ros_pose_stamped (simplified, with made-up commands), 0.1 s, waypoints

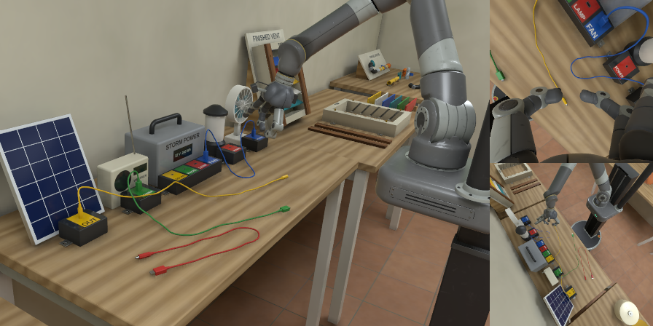R 596 -58 164, 20 14 -97, 76 -65 7, 29, tips 0 -27 157, 30 125 157, 0 25 160, -30 123 159. Base. Camera -93 1257 646, 46 -81 -37, -85 -52 9
pose: {position: {x: 0.5958, y: -0.0584, z: 0.1638}, orientation: {x: -0.901, y: -0.417, z: -0.121, w: 0.020}}
gripper: {position: 0.0286}
thumb: {thumb_x: 0.0000, thumb_y: -0.0270, thumb_z: 0.1573}
index: {index_x: 0.0303, index_y: 0.1252, index_z: 0.1565}
middle: {middle_x: 0.0000, middle_y: 0.0248, middle_z: 0.1598}
ring: {ring_x: -0.0303, ring_y: 0.1227, ring_z: 0.1589}
base: {forward: 0.0000, left: 0.0000, turn_left: 0.000}

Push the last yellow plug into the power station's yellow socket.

pose: {position: {x: 0.5751, y: -0.0807, z: 0.1572}, orientation: {x: -0.861, y: -0.508, z: -0.033, w: -0.014}}
gripper: {position: 0.0279}
thumb: {thumb_x: 0.0000, thumb_y: -0.0272, thumb_z: 0.1573}
index: {index_x: 0.0303, index_y: 0.1251, index_z: 0.1567}
middle: {middle_x: 0.0000, middle_y: 0.0249, middle_z: 0.1598}
ring: {ring_x: -0.0303, ring_y: 0.1245, ring_z: 0.1573}
base: {forward: -0.0002, left: 0.0000, turn_left: 0.000}
